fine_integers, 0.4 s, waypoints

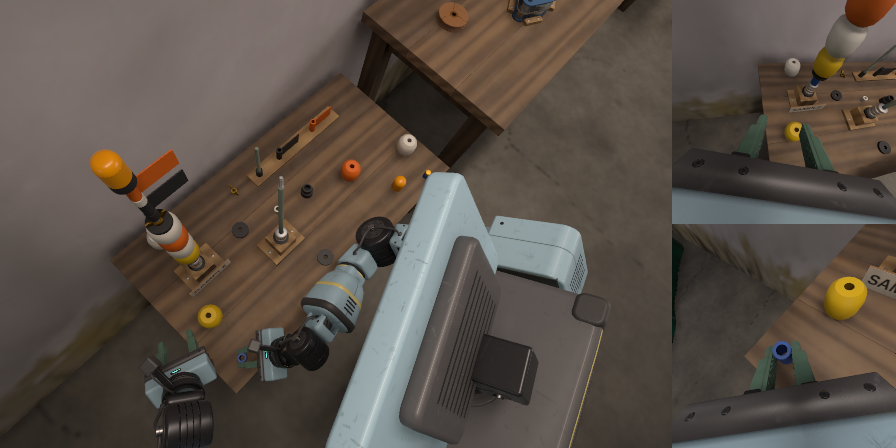R 481 165 657, 57 42 -70, 59 -81 0, 21. L 599 197 824, 58 -39 -71, -56 -83 0, 45. Base. Camera 406 117 1698, 4 -33 -94, -87 -48 13
48150,16535,65697,-25662,-8345,-10665,2093,59939,19698,82439,26009,-7891,10640,4532,0,0,0

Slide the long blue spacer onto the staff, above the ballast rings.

50693,3474,73054,-25659,-8333,-10654,1757,59948,19647,82499,26016,-7901,10639,4532,-13,2,-1
